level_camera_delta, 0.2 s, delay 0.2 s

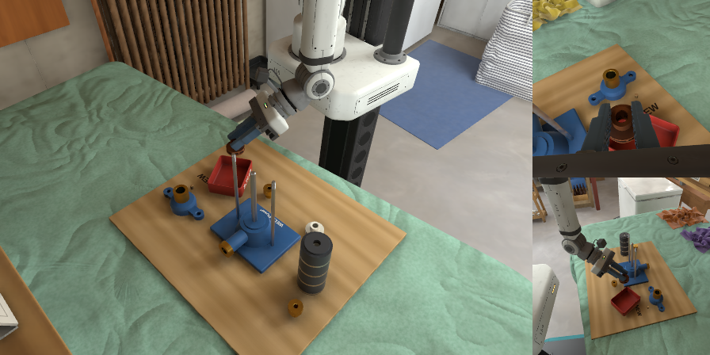R -71 577 693, -78 58 -23, -27 1 96, 22. Camera 1538, 0 71 70, 100 0 0

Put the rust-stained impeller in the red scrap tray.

R472568523500516500478
